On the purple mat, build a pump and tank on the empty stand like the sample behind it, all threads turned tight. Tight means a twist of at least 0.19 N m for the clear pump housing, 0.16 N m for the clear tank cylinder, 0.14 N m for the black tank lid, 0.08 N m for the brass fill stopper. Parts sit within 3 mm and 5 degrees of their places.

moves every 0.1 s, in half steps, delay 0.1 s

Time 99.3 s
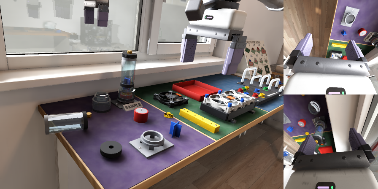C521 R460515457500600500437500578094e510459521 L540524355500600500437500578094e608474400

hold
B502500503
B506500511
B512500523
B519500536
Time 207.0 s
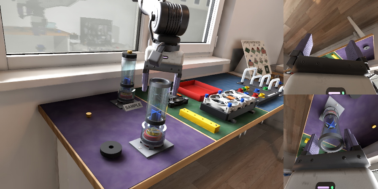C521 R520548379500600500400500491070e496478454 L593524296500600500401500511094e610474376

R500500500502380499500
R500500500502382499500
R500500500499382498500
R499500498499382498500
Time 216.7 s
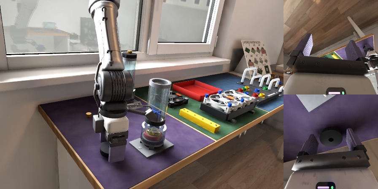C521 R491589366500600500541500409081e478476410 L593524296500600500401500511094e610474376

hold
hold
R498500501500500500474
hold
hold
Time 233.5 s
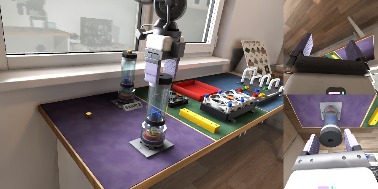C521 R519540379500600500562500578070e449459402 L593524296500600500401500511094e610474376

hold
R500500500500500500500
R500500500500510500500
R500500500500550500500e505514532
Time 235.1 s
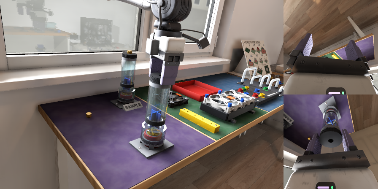C521 R520540379500600500518500402058e466473438 L594524296500600500401500511094e610474376

R496500501500612500500
R496500501501612502500
R497500503501612502500e586516557
R497500503500612500500
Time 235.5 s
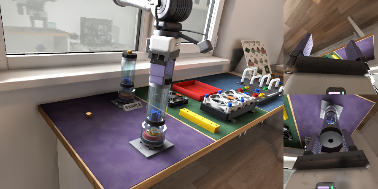C521 R520541379500600500440500420058e481476449 L594524296500600500401500511094e610474376

R497500503500614500500
R499500502502612499500
R499500502502612499500
R499500504502612499500
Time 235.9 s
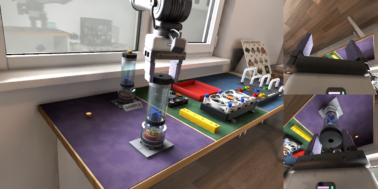C521 R520541379500600500401500489058e503477457 L594524296500600500401500511094e610474376

R499500504502612499500
R499500504500612500500
R501500504500602500500e593486498
R501500504502562499500
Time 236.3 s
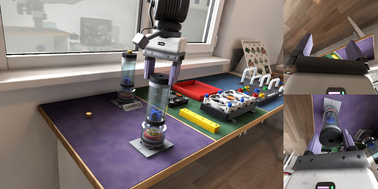C521 R520541379500600500424500565058e525475459 L594524296500600500401500511094e610474376

hold
hold
R499500502500500500500
hold
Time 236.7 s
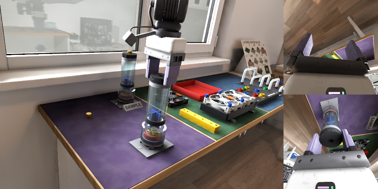C521 R519541379500600500438500578058e527475459 L593524296500600500401500511094e610474376

hold
hold
hold
R501500502500498500512
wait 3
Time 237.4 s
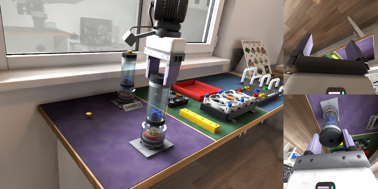C521 R519541379500600500438500579059e527475458 L593524296500600500401500511094e610474376

hold
hold
R501498496500476500500
R501498498500432500500
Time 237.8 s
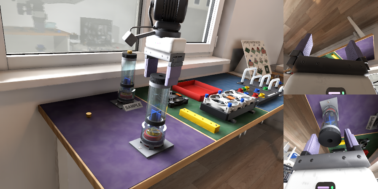C521 R520541380500600500433500575070e526475459 L594524296500600500401500511094e610474376

R500500500500398500500
R500500500500386500500
R500500500500384500500
R500500500500382500500
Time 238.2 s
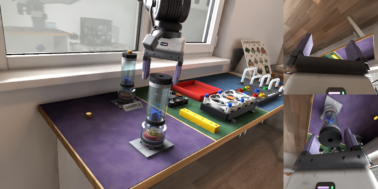C521 R520541380499600500400499506070e503477458 L593524296500600500401500511094e610474376

R499500498499384498500
R499500498501384498500
R502500499502384499500
R502500499500386500500
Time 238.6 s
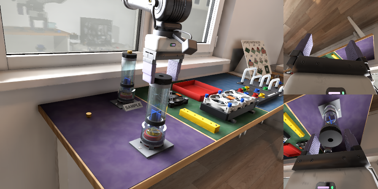C521 R520541379499600500430500428070e481476449 L593524296500600500401500511094e610474376

R500500500499386498500
R498500501500384500500
R499498498500384500500
R502498499502384499500
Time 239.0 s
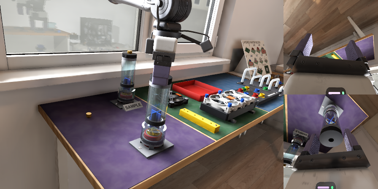C521 R520541380499600500508500400070e465472436 L593524296500600500401500511094e610474376

R500500500502384499500
R500500500499384498500e460478445
R500500500499384498500
R500500500500384500500
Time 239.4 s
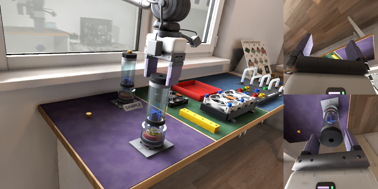C521 R520541380500600500580500440070e456467424 L593524296500600500401500511094e610474376

R499500498500384500500
R499500498502384499500
R500500500500384500500
R500500500500384500500
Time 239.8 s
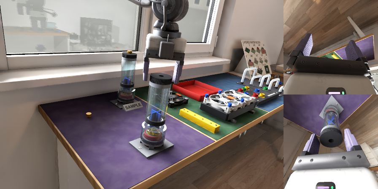C521 R519541379500600500598500520070e451462410 L593524296500600500401500511094e610474376

R502500499500384500500e490478449
R499498498502384499500
R500500500502406499484
R500500500500450500500
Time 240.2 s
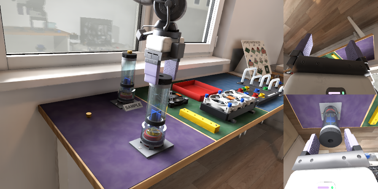C521 R519541379500600500554500584070e449458399 L593524296500600500401500511094e610474376

hold
hold
hold
hold
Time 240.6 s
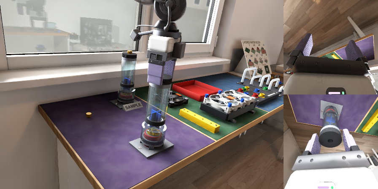C521 R520541379500600500549500587059e449457399 L593524296500600500401500511094e610474376

hold
hold
R500500500500520500494
R500500500500564500500
R500500500500598500500
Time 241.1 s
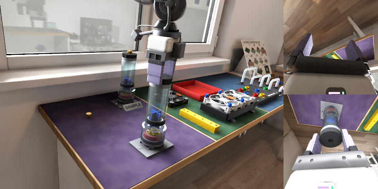C521 R520541379500600500565500576058e450458401 L593524296500600500401500511094e610474376

R500500500500612500500
R500500500500614500500e512526561
R500500500500614500500
R500500500500612500500
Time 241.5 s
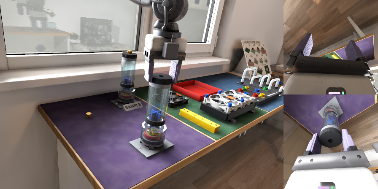C521 R520541380500600500600500504058e452464413 L594524296500600500401500511094e610474376

R500500500500612500500
R498500501500614500500
R498500501500614500500
R498500501500612500500e538524562
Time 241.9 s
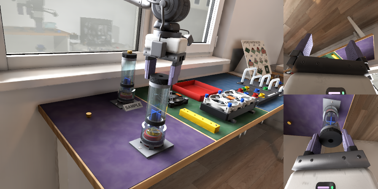C521 R520541379500600500571500429058e457468425 L594524296500600500401500511094e610474376

R498500501500612500500
R498500501500612500500
R498500501500614500500
R496500501500614500500
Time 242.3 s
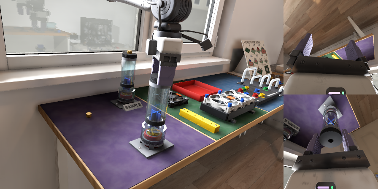C521 R520541379500600500496500400058e467473438 L594524296500600500401500511094e610474376

R496500501500614500500e571518562
R497500503500612500500
R497500503500612500500
R497500503502612499500
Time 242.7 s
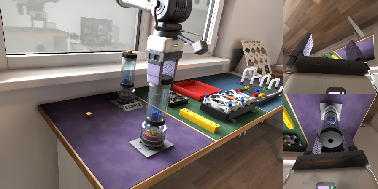C521 R520541379500600500424500435058e483476450 L594524296500600500401500511094e610474376

R499500502502612501500
R499500502502608501500
R499500502500596500500
R499500504500582500500
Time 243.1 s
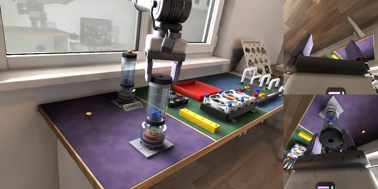C521 R520541379500600500400500506058e502477457 L594524296500600500401500511094e610474376

R499500504500570500500
R499500502500562500500
R497500497500554500500
R496500495500546500500
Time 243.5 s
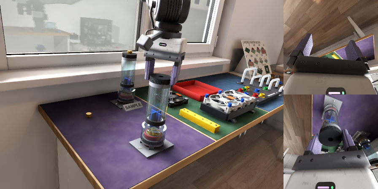C521 R520541380500600500412500548059e515476459 L594524296500600500401500511094e610474376

R495500495500538500500
R495500497499530502500
R495500497499520502500
R498498499500512500500
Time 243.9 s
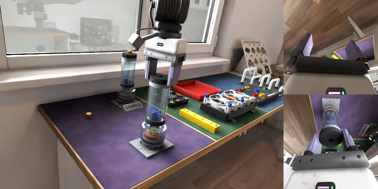C521 R520541380500600500423500564059e520476459 L594524296500600500401500511094e610474376

R498498499500506500500
hold
hold
R498500501500500500500
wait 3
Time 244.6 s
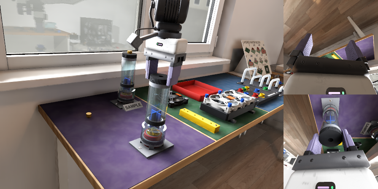C521 R520541380501600501425500566058e521476459 L594524296500600500401500511094e610474376

R498500501500500500512
hold
hold
hold
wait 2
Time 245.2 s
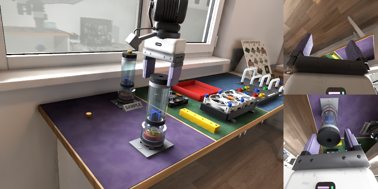C521 R520541380500600501425500566070e521476459 L593524296500600500401500511094e610474376

hold
hold
hold
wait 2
R501500498498502501500
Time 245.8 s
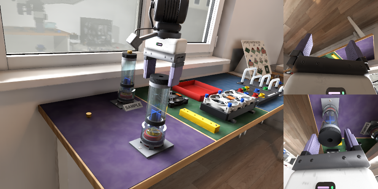C521 R520541380501600501425500566070e521476459 L593524296500600500401500511094e610474376

hold
R500500500
hold
R498498501500500500471
R499472498
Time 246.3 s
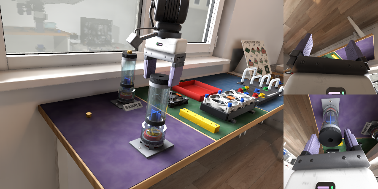C521 R520541380500600500426501567070e522476459 L593524296500600500401500511094e610474376

R498434499501498502500
R483414507501494502500
R463416523502488499500
R432440541502480499500
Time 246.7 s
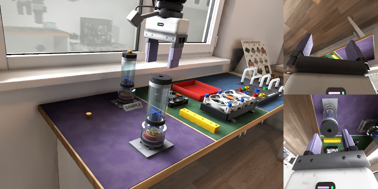C521 R516526381500600500423500564050e520474463 L594524296500600500401500511094e610474376

R408470558500476500500
R396492566500476500500
R392498569500476500500
R393500564500476500500
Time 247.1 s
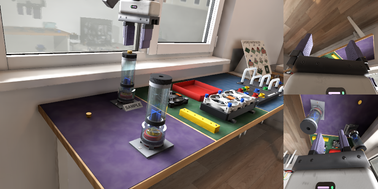C521 R496522394500600500413500549041e502469475 L593524296500600500401500511094e610474376

R394500566500476500500
R396508566500476500500
R398520565500476500500
R413548555500476500500
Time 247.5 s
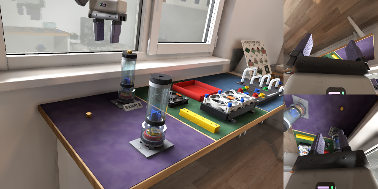C521 R474524408500600500406500533041e484457487 L593524296500600500401500511094e610474376

R436580540501478502500
R465606522501482502500
R486618508500486500500
R496622501500488500500
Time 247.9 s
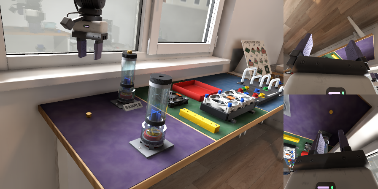C521 R464544414500600500402500520041e479458483 L593524296500600500401500511094e610474376

R500622500500488500500
R502618501500488500500
R500612500500490500500
R500592500
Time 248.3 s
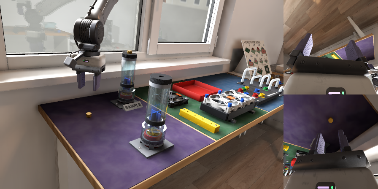C521 R464569414500600500401500511041e480467471 L593524296500600500401500511094e610474376

R500566500
R501538502
hold
hold
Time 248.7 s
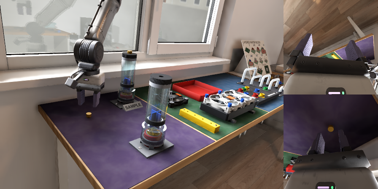C521 R464579414500600500401500511041e481471464 L593524296500600500401500511094e610474376

R500498500
R500500500
R500508500
R499520498
R501534496
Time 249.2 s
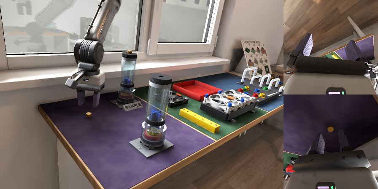C521 R464580414500600500401500511041e481471463 L593524296500600500401500511094e610474376

R501546498
R502544499
R500532500
R500516500
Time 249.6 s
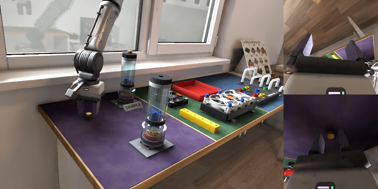C521 R465589413500600500401500511041e482475455 L593524296500600500401500511094e610474376

hold
hold
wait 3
R498502501
R499502502
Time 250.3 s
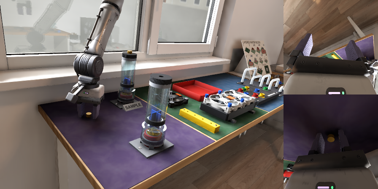C521 R465590413500600500401500511041e482475454 L593524296500600500401500511094e610474376

hold
hold
hold
R500500500500498500460
hold
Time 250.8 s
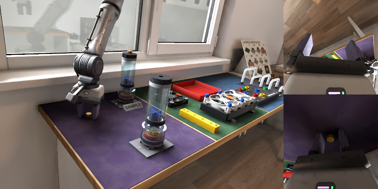C521 R464590414500600500401500511041e482475454 L593524296500600500401500511094e610474376

hold
hold
hold
hold
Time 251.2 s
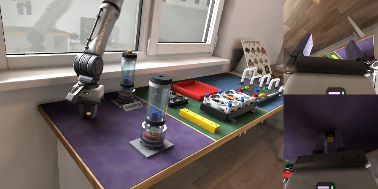C521 R464590414500600500400500510018e482475454 L593524296500600500401500511094e610474376

hold
hold
R500490500
R499458498
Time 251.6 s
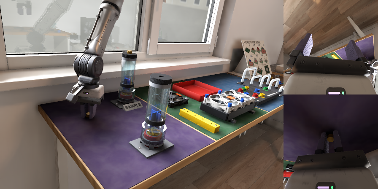C521 R465590414500600500400500510017e482475454 L593524296500600500401500511094e610474376

R498422501
R499396502
R500384500e490456584
R499382498
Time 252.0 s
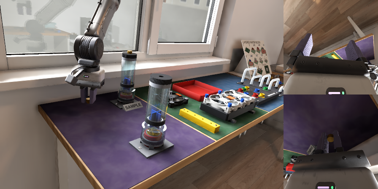C521 R464570414500600500400500510017e479467471 L593524296500600500401500511094e610474376

R500382500
R500380500
R503380497
R518386489
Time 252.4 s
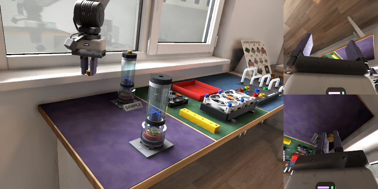C521 R465545413500600500400500510017e476457483 L593524296500600500401500511094e610474376

R535396478500500500500
R562424460
R585452448
R599478438
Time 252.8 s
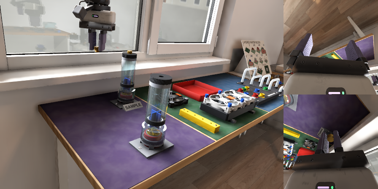C521 R476528406500600500400500510017e478457484 L593524296500600500401500511094e610474376

R602492435e562556452
R600500435
R603500437
R601500437
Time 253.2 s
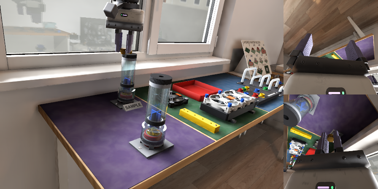C521 R498527393500600500401500510017e491468473 L593524296500600500401500511094e610474376

R599502438
R592510444
R578520452
R548532470
